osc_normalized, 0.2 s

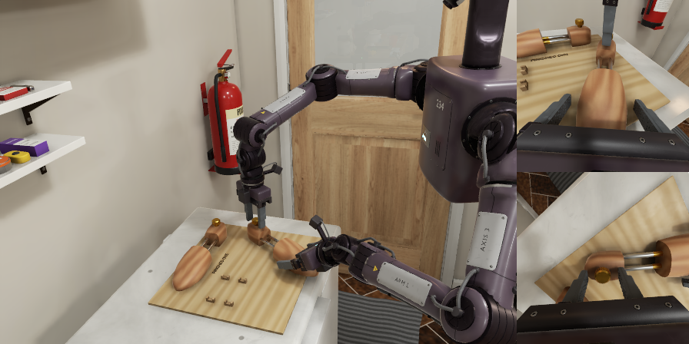R 566 -192 74, 1 0 -100, -64 77 -1, 50. L 450 -61 35, 57 -65 -51, -75 -66 0, 106. Base. Camera 483 934 752, 5 -91 -42, -100 -3 -7

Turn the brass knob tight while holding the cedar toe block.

[0.001, -0.009, 0.139, 0.000, 0.000, 0.000, 0.09, -0.052, 0.060, 0.153, 0.000, 0.000, 0.000, -0.92, 0.000, 0.000, 0.000]
